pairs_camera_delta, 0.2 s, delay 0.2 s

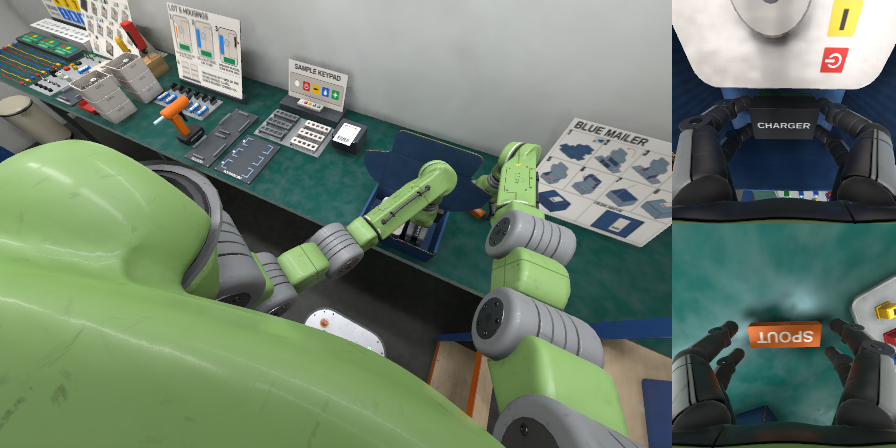R 504 -70 815, 11 39 91, 65 67 -36, 102, tips 19 -59 146, 18 59 147, -18 59 147, -18 -59 147. L 279 20 763, 13 52 84, 47 -78 41, 69, tips 18 42 145, 18 -43 146, -18 -42 146, -18 43 145. Base. Camera 722, 0 -47 -88

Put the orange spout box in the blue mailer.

R: position x=+1 y=+7 z=+17 rotation rx=+0.5 ry=+0.2 rz=-0.2 grip=+1 thumb thumb_x=+0 thumb_y=+0 thumb_z=+0 index index_x=+0 index_y=+0 index_z=+0 middle middle_x=+0 middle_y=+0 middle_z=+0 ring ring_x=+0 ring_y=+0 ring_z=+0 | L: position x=+0 y=+1 z=+0 rotation rx=+0.0 ry=+0.1 rz=+0.4 grip=+8 thumb thumb_x=+0 thumb_y=+4 thumb_z=+1 index index_x=+0 index_y=-4 index_z=+1 middle middle_x=+0 middle_y=-4 middle_z=+1 ring ring_x=+0 ring_y=+4 ring_z=+1 | base forward=+0 left=+0 turn_left=+0.0
